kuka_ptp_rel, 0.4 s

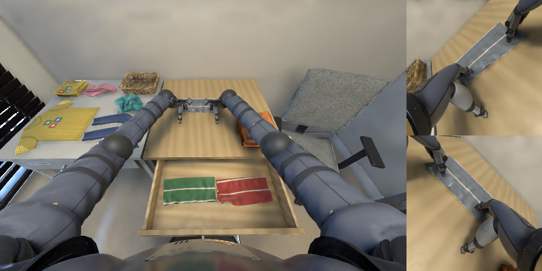R joints 59 3 -46 37 35 -51 13, 740 -65 817, -4 6 -100, 97 22 -2, 96, tips 15 -12 123, 21 106 124, 4 110 124, -12 107 121, -28 105 102. L joints 59 10 -49 41 40 -51 13, 744 122 816, -3 -6 -100, -98 18 2, 96, tips 15 12 123, 21 -105 124, 4 -110 124, -12 -107 122, -28 -105 102. Torso joints 703. Base. Head 0 52. Camera 124 0 1407, 62 0 -79, 0 -100 0

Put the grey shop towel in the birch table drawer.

R: PTP_REL {A1 -4.60, A2 4.09, A3 -0.66, A4 12.07, A5 -2.69, A6 -4.34, A7 5.25}
R: SET_middle({middle_x 0.1, middle_y -2.8, middle_z 1.0})
L: PTP_REL {A1 -4.17, A2 4.15, A3 -0.43, A4 11.28, A5 -2.68, A6 -3.51, A7 5.48}
L: SET_middle({middle_x -0.4, middle_y 2.7, middle_z 0.4})
